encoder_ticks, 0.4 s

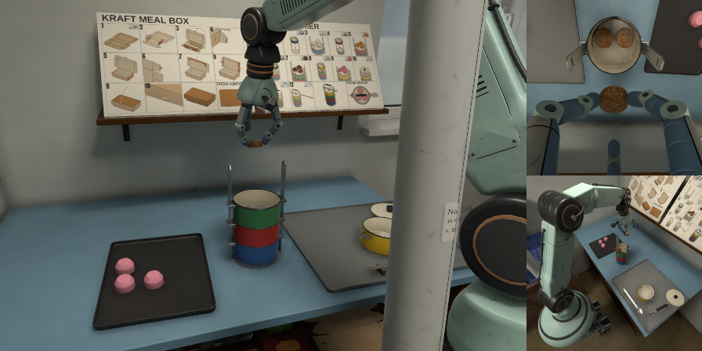R joints -20 20 84 -6 60 -37, 528 175 311, 17 1 -99, 50 86 9, 62, tips 0 -27 146, 23 12 147, -56 32 147. Torso joints 281. Base. Camera -277 431 545, 88 -31 -37, -32 -95 3
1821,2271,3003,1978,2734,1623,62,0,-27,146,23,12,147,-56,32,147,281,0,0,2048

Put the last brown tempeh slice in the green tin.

1821,2287,3038,1973,2683,1630,47,0,-23,145,19,7,145,-56,32,147,281,0,0,2048
